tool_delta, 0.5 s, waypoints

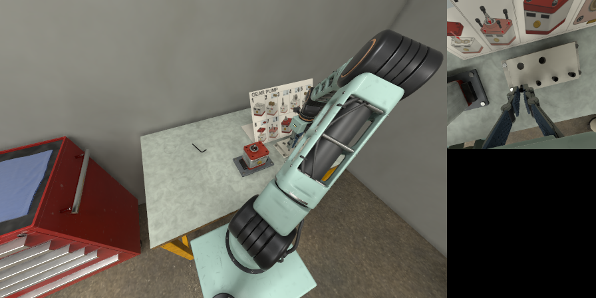R 363 593 530, 0 100 0, 92 0 40, 10. Base. Camera 662, 0 76 65, 100 0 0

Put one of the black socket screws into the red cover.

R497456439500500443490 B500500500
